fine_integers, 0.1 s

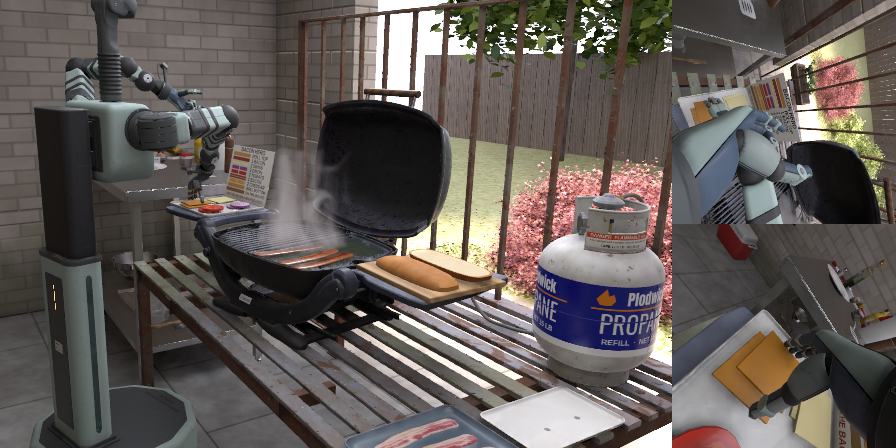R 474 170 286, -1 -3 -100, 18 98 -3, 81, tips 12 -11 103, 18 90 104, 3 90 105, -10 91 102. L 466 117 658, 68 -73 1, -48 -43 77, 39, tips 12 -4 104, 13 -74 105, 6 -37 62, -8 -34 55. Base. Camera -949 -1776 772, 73 64 -24, 66 -75 2
47359,16974,28595,-2755,-31199,447,8060,1228,-1112,10276,1777,9022,10372,343,9046,10468,-1020,9104,10174,46636,11683,65764,16738,441,11216,3921,1238,-374,10445,1272,-7443,10506,551,-3667,6235,-799,-3376,5494,0,0,0

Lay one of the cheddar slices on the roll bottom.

47414,17758,28407,-2757,-31202,449,8060,1239,-1117,10275,1770,9016,10374,343,9024,10472,-1026,9084,10180,46644,11698,65759,16747,432,11218,3924,1213,-349,10494,1263,-7492,10468,553,-3675,6175,-797,-3376,5504,6,-6,-1
